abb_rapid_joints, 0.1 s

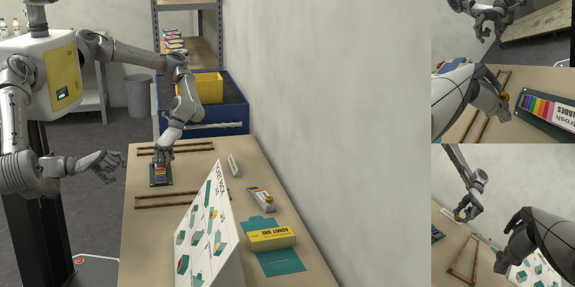R joints 40 58 -120 128 -75 -92 115, 382 -165 136, 76 19 -63, 58 26 77, 28, tips 15 20 122, 17 81 124, 7 47 80, -11 44 71. L joints 62 43 -82 92 -74 47 117, 482 17 86, 1 0 -100, 32 95 0, 10, tips 17 -33 122, 18 -69 124, 7 -48 68, -11 -46 60. Torso joints 844. Base. Camera 1031 -1451 856, -21 89 -40, 98 22 -2
T_ROB_R: MoveAbsJ [39.5,58.1,-120.1,127.7,-75.0,-92.2,115.1], vmax, fine, tool0;
T_ROB_R: g_MoveTo 27.8;
T_ROB_R: Set_thumb [14.7,20.1,122.5];
T_ROB_R: Set_index [16.8,81.2,123.8];
T_ROB_R: Set_middle [6.9,47.0,80.1];
T_ROB_R: Set_ring [-10.7,43.6,70.9];
T_ROB_L: MoveAbsJ [62.0,42.7,-82.2,92.1,-73.5,47.4,116.9], vmax, fine, tool0;
T_ROB_L: g_MoveTo 9.6;
T_ROB_L: Set_thumb [16.7,-32.8,122.4];
T_ROB_L: Set_index [18.0,-68.8,123.7];
T_ROB_L: Set_middle [7.2,-48.4,67.9];
T_ROB_L: Set_ring [-10.7,-46.2,60.1];
Set_torso [843.8];
Set_base [0.0,0.0,0.0];

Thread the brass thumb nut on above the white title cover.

T_ROB_R: MoveAbsJ [39.5,58.1,-120.1,127.7,-75.0,-92.3,115.0], vmax, fine, tool0;
T_ROB_R: g_MoveTo 27.6;
T_ROB_R: Set_thumb [14.5,20.1,122.5];
T_ROB_R: Set_middle [6.9,46.9,79.6];
T_ROB_R: Set_ring [-10.7,43.9,70.2];
T_ROB_L: MoveAbsJ [58.5,51.2,-82.0,99.3,-73.3,47.2,114.4], vmax, fine, tool0;
T_ROB_L: g_MoveTo 0.0;
T_ROB_L: Set_thumb [16.8,-44.9,119.1];
T_ROB_L: Set_index [20.1,-57.4,118.8];
T_ROB_L: Set_middle [7.2,-48.2,67.6];
T_ROB_L: Set_ring [-10.6,-45.5,60.2];
Set_base [0.0,0.1,0.0];
